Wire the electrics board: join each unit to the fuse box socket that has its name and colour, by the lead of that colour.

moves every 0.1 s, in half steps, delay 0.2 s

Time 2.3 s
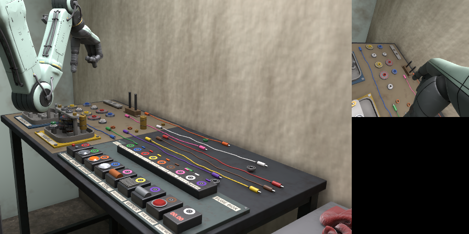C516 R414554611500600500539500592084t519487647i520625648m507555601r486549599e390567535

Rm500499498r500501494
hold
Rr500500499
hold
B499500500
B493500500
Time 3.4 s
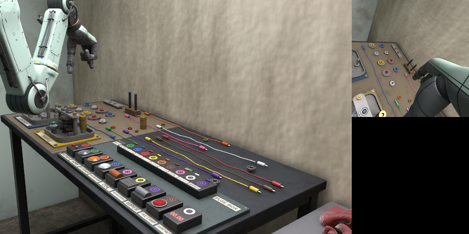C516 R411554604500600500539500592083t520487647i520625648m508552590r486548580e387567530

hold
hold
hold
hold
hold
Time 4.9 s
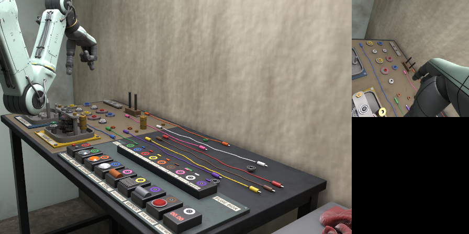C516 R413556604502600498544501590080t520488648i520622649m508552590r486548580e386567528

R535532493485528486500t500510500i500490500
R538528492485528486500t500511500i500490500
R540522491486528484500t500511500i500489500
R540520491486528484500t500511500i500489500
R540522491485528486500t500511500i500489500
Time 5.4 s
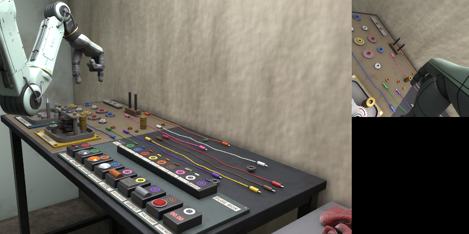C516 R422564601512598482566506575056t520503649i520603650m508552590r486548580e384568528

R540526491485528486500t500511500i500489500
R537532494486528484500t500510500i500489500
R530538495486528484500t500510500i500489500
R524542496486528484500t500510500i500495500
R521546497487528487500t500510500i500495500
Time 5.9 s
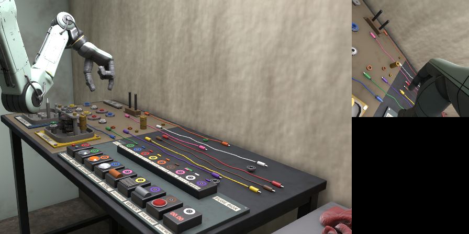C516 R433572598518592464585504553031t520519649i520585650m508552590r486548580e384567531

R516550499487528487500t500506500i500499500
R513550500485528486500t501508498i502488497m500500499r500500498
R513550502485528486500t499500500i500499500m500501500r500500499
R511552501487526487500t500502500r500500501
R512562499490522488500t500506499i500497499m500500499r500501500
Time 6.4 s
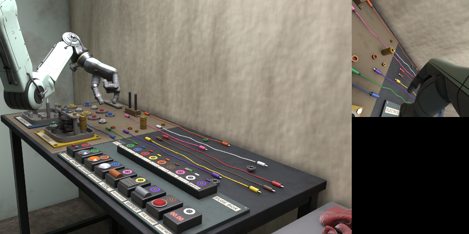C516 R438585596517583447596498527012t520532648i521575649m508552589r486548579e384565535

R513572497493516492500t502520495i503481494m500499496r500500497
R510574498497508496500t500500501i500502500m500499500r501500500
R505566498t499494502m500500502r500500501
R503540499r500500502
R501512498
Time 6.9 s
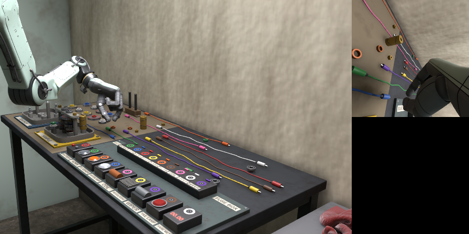C516 R441603596514577438599492512002t520540647i522571648m508552588r487548578e385563540

hold
hold
R499510502489500499500
R498522504478502495500
R499528506473502495500
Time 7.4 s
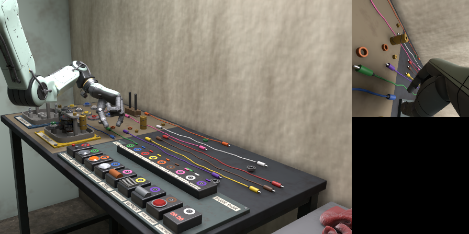C516 R442606595514577438599492512013t519533649i521578650m508552590r487548580e385563540

R499528506472502497500
R500526504473502495500
R499524502477502497500
R499522502481500497500
R499526502487500498500
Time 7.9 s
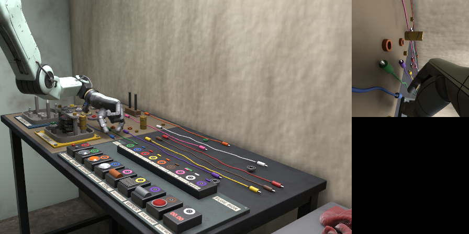C516 R441613596516557419599491513013t519533649i521578650m508552590r487548580e386557553

R499528502494500499500
R500516500
hold
hold
R500500500t501503500
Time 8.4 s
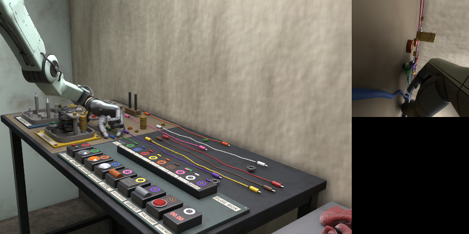C516 R441618596516550415599490513013t518533649i521578650m508552590r487548580e388549563

R498500504t501506500i500497501
R498504504t501506500
R499508502t501505500i500496500
Rt502505500i500494500
Rt503506500i500494500
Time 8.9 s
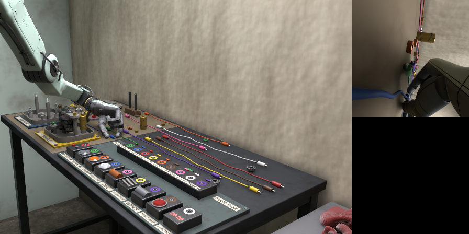C516 R441618596516550415599491513008t517538649i521576650m508552590r487548580e388549564

Ri501494500
Rt503501500i501494500
Rt503504499i501493498m500500499
Rt504508497i502490496m500500497r500500497
Rt503512496i502488495m500499496r500500496
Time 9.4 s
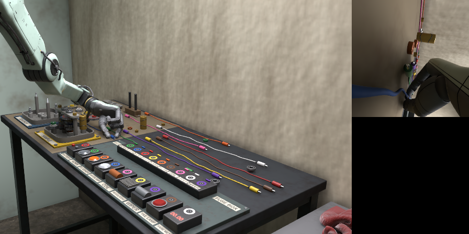C516 R441618596516550415599490513002t517541649i521572652m508552590r487548580e388548564

R499502497t503510497m500500496
R499498497m500500496r500500497
R499494497m500500496r500500497
R500488500t501507498i501491497m500500496r500500497
R500482500t500504499i501494499m500500496r500501497
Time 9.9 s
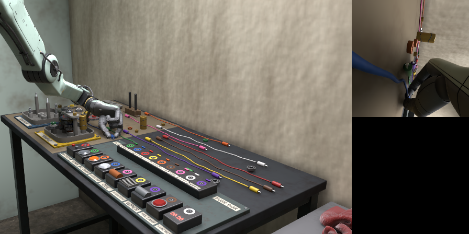C516 R441618596516550415599491513000t518543648i521570650m508552584r487549575e388549563

R501476498t500503499i501495499m500500497r500501497
R501472498m500501498r500501498
R500480500m500501500
Rr500501501
Rm500500501
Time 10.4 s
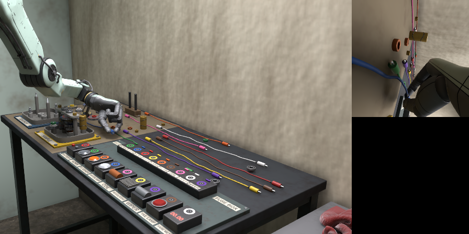C516 R441612596516551415599491513000t518542648i522570650m508553579r487550571e387552560

Rt500504499r500500501
R501498503500502500500
R511488514508504497500
R521476526519508494500
R527472527528510494500
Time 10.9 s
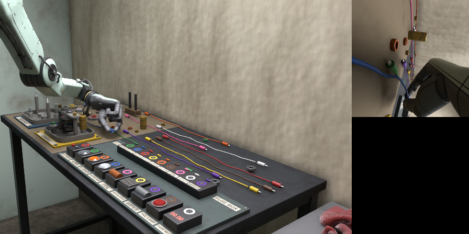C516 R441612597515551415599490512000t518542648i522570650m508553580r487550572e387552560

R532474521530512493500
R536476514532516489500
R538476510532516489500
R538478505530516488500
R535478502530516488500
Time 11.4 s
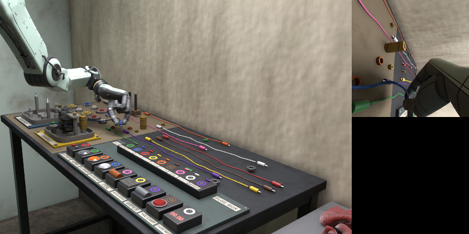C516 R449605603511571431598481496000t518542648i522570650m508553580r487550572e391552559

R535478497530516490500
R535480493530516490500
R535480488530518488500
R535480484529518488500
R532480480529518488500
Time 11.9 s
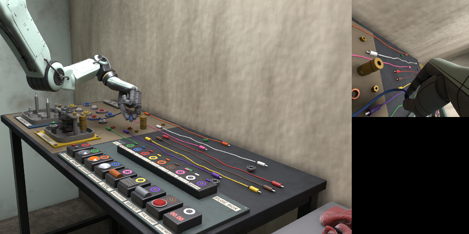C516 R459600604509588453594476474000t518542648i522570650m508553580r487550572e395554555

R532482476529520488500
R530484471528520489500
R528484467528520489500
R526486462526520488500
R524486456526520488500
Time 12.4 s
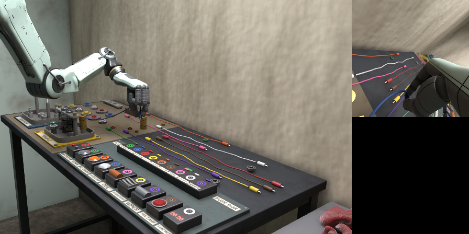C516 R468596598513596477584477451000t518542648i522570650m508553580r487550572e397558546

R522486453526522488500
R517488448527522487500
R515490443526522488500
R511490438526522488500
R506490434524524488500
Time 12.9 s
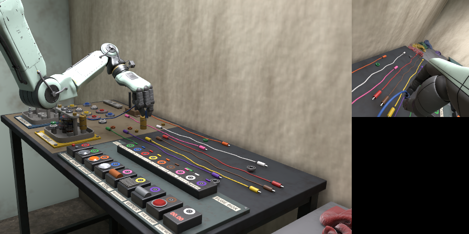C516 R475592586522598500569484430000t518542648i522570650m508553580r487550572e396564535

R503492428523524489500
R497492422523524489500
R489492419523526489500
R483492413523526489500
R479494409521526488500t500504499
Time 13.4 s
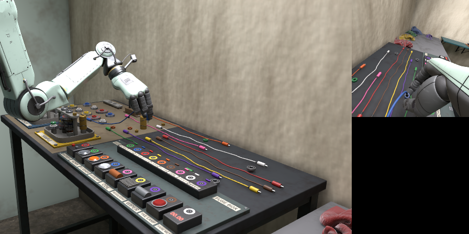C516 R476589567534593517551497414000t518542648i522570650m508553580r487550572e390569519

R469496406521526490500
R464502408517526493500t499506499i501493498r500500499
R472528430511518496500t499507498m500500499r500501498
R487556460505510498500t500508498i501492497m500500497r500501497
R500566482500506500500t501506498
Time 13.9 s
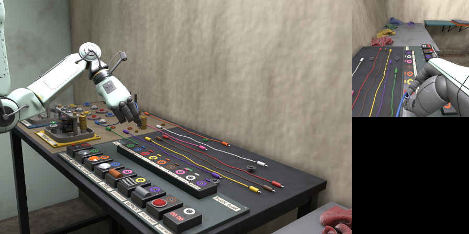C516 R469588542547585525529512405000t517542648i522570650m508553580r487550571e376572501

R506560496t501505499i501494498
R505536503t501506498i501493498
R501512503t501508498i501492498
Rt502507498i501493498m500501499r500501499
Rt501504499i501495499m500501500r499500500
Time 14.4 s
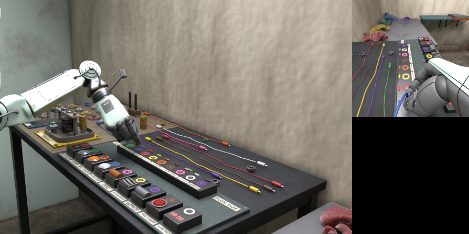C516 R469602539548585524526513404000t517543648i522570650m509553577r487551569e371571495

Rm500500502r500499502
R500500500502500501500t501505499i501494498
R501502498510500503500t501507498i501492497m500499501r500500501
R501502498517500506500m500500499r500501499
R499504497521500508500t501508498i501492498m500500498r500501498
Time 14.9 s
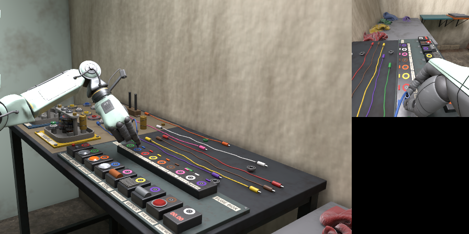C516 R469602539547584526526515404000t517542648i522570650m509553579r487550570e371571495

R499504497520500505500m500501498
R501508498512500504500
R501510498
R498508499
R497504501
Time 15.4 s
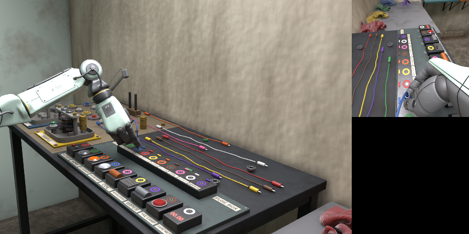C516 R469604539543582538525530408000t517543648i522570650m509554576r487551568e368571494

R498504504t502508498i501491497m500500499r500500499
R502506505t502510497i501489496
Rt502512497i502488496
R504506502t502514495i502487495
R501508498t503516495i503485495
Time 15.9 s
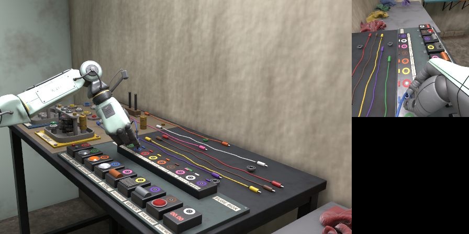C516 R469604539543582538525530408000t517543648i522569650m509554576r487551567e368571493

R497508496t503518494i503484494
R496508500
R497510505
R500512504
R503514504
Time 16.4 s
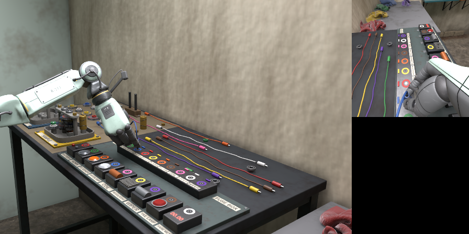C516 R468605539543582538525530408000t517543648i523568650m509554576r487551567e367571493

R503514504
hold
hold
R500506504
R500498504
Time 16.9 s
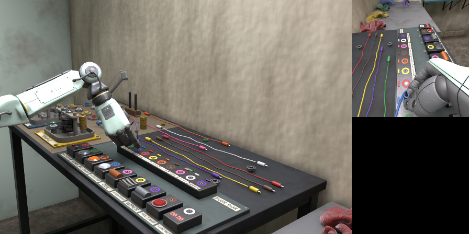C516 R469605539544582538525530408000t517543648i523568650m509554576r487551567e367571493

R501498507
hold
R497500501t506517494
R497500496
R502502496
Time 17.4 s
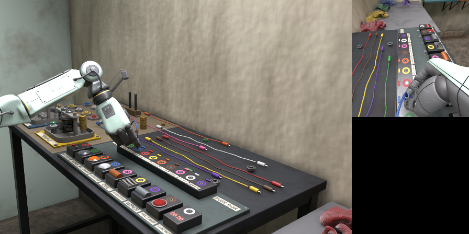C516 R469605539543582538524530408000t515544648i523568650m509554576r487551567e368571493

R504502497t505511497i500490497
R504502502t505507498i499495498r500501500
R503506504t505509498i500492497
R501510503t505510497i502490496
R499514502t503512496i502488496
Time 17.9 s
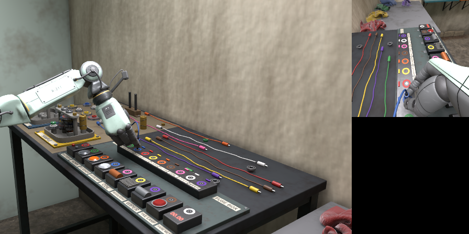C516 R469605539543582538525530408000t517544648i522569650m509554576r487552567e367571493

Rt502514496i502487496
R499510502t501516495i502486495
Ri502489496
Rt501511496
Rt499496502i499503502m499498514r500496513
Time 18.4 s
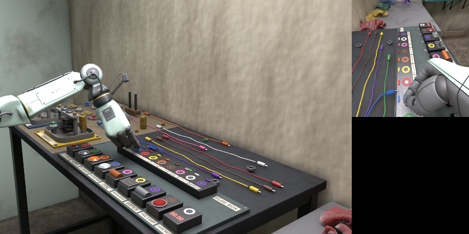C516 R469607539543582538525530408000t520550647i523563648m509554576r487552567e367571493

Rt499499502i499501502
Rr500498510
R502492501496496500500t500493500i499506500
R502478501487488503500t501490500i499510500
R504466502481482506500t501490500i499510500
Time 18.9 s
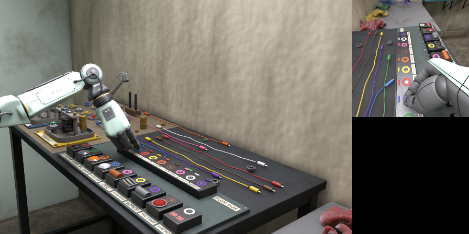C516 R469607539543582538525529408000t519547649i522565651m508552589r487548580e367571493

R505458503476478508500t500494500
R507456504473478509500
R510456503474478507500
R512458504473476509500
R512458504475476510500
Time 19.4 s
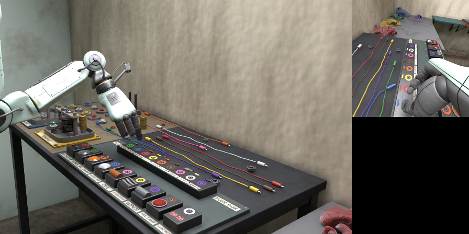C516 R470596539531591527541512409008t519537648i521575650m508552590r487549580e373571498

R514456503475478510500
R517458502474478512500
R521462502474478512500
R526466502474480512500
R533472501474480512500
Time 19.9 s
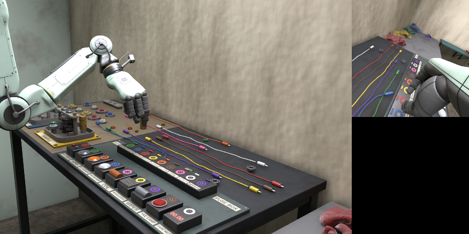C516 R473585539518598509560496420008t519537648i521575650m508552590r487549580e383571506

R538484499473478513500
R540496500473478513500
R540508500474480512500
R538520501474480512500
R530528502475480514500
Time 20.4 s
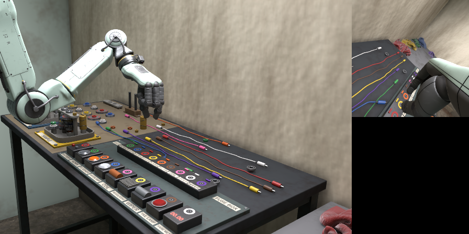C516 R483580538506599486576486436008t519537648i521575650m508552590r487549580e394569515

R523534503475480514500
R518540505475480514500
R513544505475482514500
R510544503475482514500
R509544504474482516500
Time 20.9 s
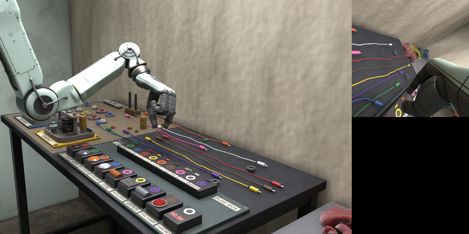C516 R489589538497592462588485455008t519537648i521575650m508552590r487549580e399567519

R508544506474482516500
R506546505478484516500
R504548502483488512500
R502538501490492506500
hold
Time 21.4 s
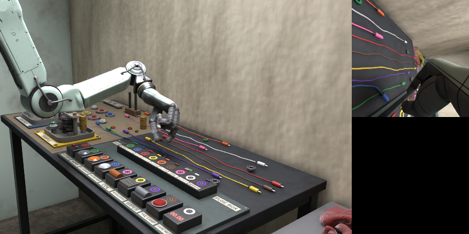C516 R491602538491579440596491473008t519537648i521575650m508552590r487549580e401566522

R500502500
hold
hold
R502510505489504504500
R503522508479508507500
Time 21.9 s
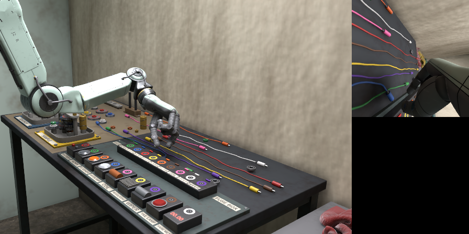C516 R492605538491578438597491476008t519537648i521575650m508552590r487549580e401566522

R504526509476510508500
R506528510474510507500
R504526509477508506500
R504522506479508507500
R502520505481508506500
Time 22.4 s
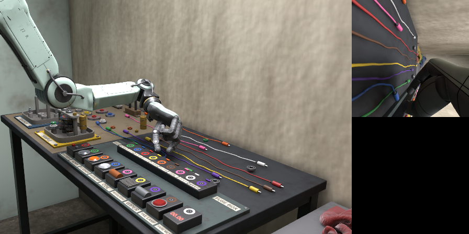C516 R492611539481562424595492470008t519537648i521575650m508552590r487549580e409561531

R502524505487504504500
R501530503492502503500
R500522500
R500508500500500500500
R500502500500500500500
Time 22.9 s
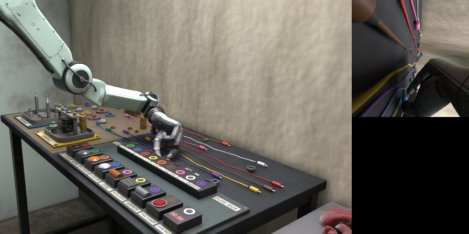C516 R492617540475550417594491466008t519537648i521575650m508552590r487549580e420552541

hold
hold
hold
R500506500i500499500
R498510499t500504500i500495500
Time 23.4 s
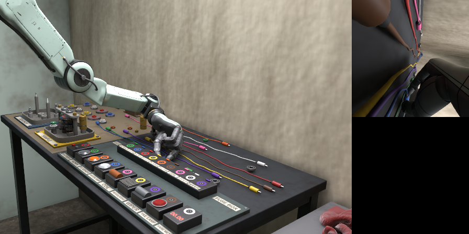C516 R493617540475550417594491466008t519537648i521575650m508552590r487549580e421551542

Rt501505500
Ri501493499
Rt502505500i501497499
hold
R498506499t501504500
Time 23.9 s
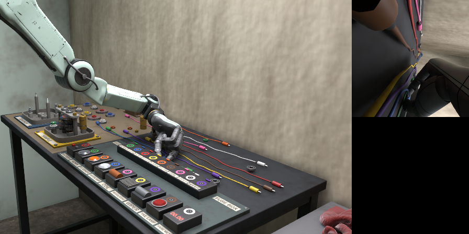C516 R493618540475550417594491466004t518540648i521574651m508552590r487549580e421551543

Rt501505500
Rt502505500
Rt502505500
Rt502503499i501494499
R498502499t502506498i501490498m500500498r500500498
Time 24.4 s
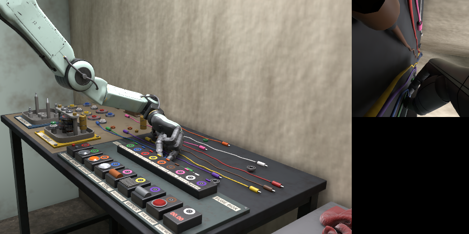C516 R493618540475550417594491466000t518545649i521575651m508552590r487549580e421551543

R498500499t502510496i502486496m500500496r500500496
R498496499t502510497
R498490499m500500496r500500496
R498484499m500500496r500500497
R500476500t501507498i501491498r500500497
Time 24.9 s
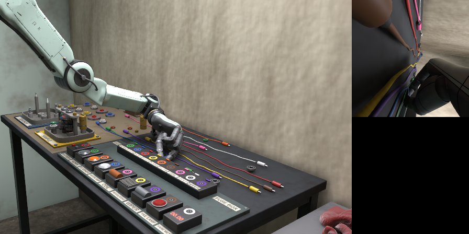C516 R492617540475550417594491466000t519546648i521573651m508553586r487549576e421551543

R500472500t501504499i501494499m500500496r500501497
R500480500m500500496r500501497
Rm500500498r500501498
Ri501494498
hold
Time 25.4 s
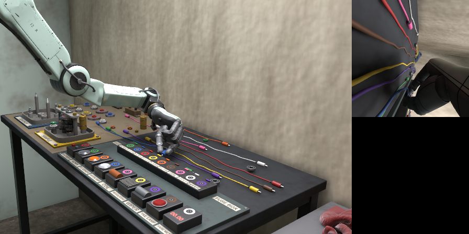C516 R492612540475550417594491466000t519545649i521572651m508553580r487550571e418554540

R500498500501502498500
R501484498508502493500
R499468497514504485500
R496458494519506480500t501506498r500500501
R495454493522508478500t501508498i501492498
